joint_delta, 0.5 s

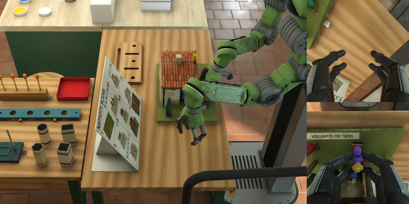R joints -44 -33 38 103 129 115 93, 348 -12 80, 32 1 -95, -2 100 0, 15, tips 18 -16 146, 18 15 145, -18 8 143, -18 -8 143. L joints 14 -24 62 73 57 -145 -12, 430 286 125, 0 0 -100, -57 82 1, 60, tips 19 38 147, 18 -38 147, -18 -38 146, -18 37 146. Torso joints 778. Base. Camera 594 1335 1383, -1 -70 -71, -100 1 1

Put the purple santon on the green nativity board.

R502504499496502498499486t500506498i500492497m500499499r500501499 L500500500500500500500501t500501500i500500500m500500500r500500500 B500500500
